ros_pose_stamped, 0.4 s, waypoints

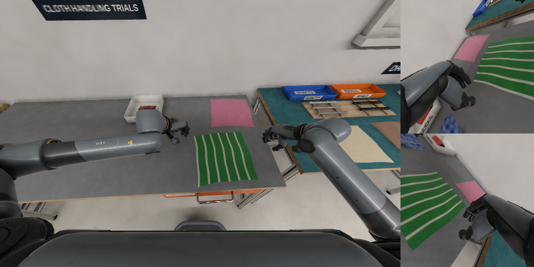R 452 -314 966, -1 0 -100, 92 40 -1, 32, tips 17 23 123, 26 71 124, 6 71 125, -15 71 121. L 488 87 969, 1 1 -100, -85 52 -1, 32, tips 17 -22 124, 26 -71 124, 6 -71 125, -15 -71 121. Base. Head 0 52. Camera 125 0 1461, 62 0 -79, 0 -100 0
right_pose: {position: {x: 0.4523, y: -0.3139, z: 0.9661}, orientation: {x: -0.548, y: -0.837, z: 0.003, w: 0.003}}
right_gripper: {position: 0.0318}
right_thumb: {thumb_x: 0.0170, thumb_y: 0.0227, thumb_z: 0.1234}
right_index: {index_x: 0.0257, index_y: 0.0712, index_z: 0.1245}
right_middle: {middle_x: 0.0056, middle_y: 0.0708, middle_z: 0.1247}
right_ring: {ring_x: -0.0147, ring_y: 0.0711, ring_z: 0.1209}
left_pose: {position: {x: 0.4876, y: 0.0872, z: 0.9691}, orientation: {x: -0.489, y: 0.872, z: -0.001, w: 0.007}}
left_gripper: {position: 0.0319}
left_thumb: {thumb_x: 0.0167, thumb_y: -0.0225, thumb_z: 0.1236}
left_index: {index_x: 0.0257, index_y: -0.0707, index_z: 0.1243}
left_middle: {middle_x: 0.0056, middle_y: -0.0710, middle_z: 0.1245}
left_ring: {ring_x: -0.0147, ring_y: -0.0708, ring_z: 0.1207}
base: {forward: 0.0000, left: 0.0000, turn_left: 0.000}
head: {pan: -0.002, tilt: 0.908}

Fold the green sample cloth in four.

right_pose: {position: {x: 0.4525, y: -0.3141, z: 0.9666}, orientation: {x: -0.543, y: -0.840, z: 0.004, w: 0.003}}
right_gripper: {position: 0.0316}
right_thumb: {thumb_x: 0.0169, thumb_y: 0.0228, thumb_z: 0.1234}
right_index: {index_x: 0.0258, index_y: 0.0711, index_z: 0.1245}
right_middle: {middle_x: 0.0056, middle_y: 0.0707, middle_z: 0.1248}
right_ring: {ring_x: -0.0148, ring_y: 0.0710, ring_z: 0.1209}
left_pose: {position: {x: 0.4877, y: 0.0859, z: 0.9693}, orientation: {x: -0.489, y: 0.872, z: -0.001, w: 0.007}}
left_gripper: {position: 0.0315}
left_thumb: {thumb_x: 0.0165, thumb_y: -0.0230, thumb_z: 0.1231}
left_index: {index_x: 0.0252, index_y: -0.0705, index_z: 0.1239}
left_middle: {middle_x: 0.0056, middle_y: -0.0701, middle_z: 0.1248}
left_ring: {ring_x: -0.0151, ring_y: -0.0699, ring_z: 0.1207}
base: {forward: 0.0000, left: 0.0000, turn_left: 0.027}
head: {pan: 0.000, tilt: 0.908}
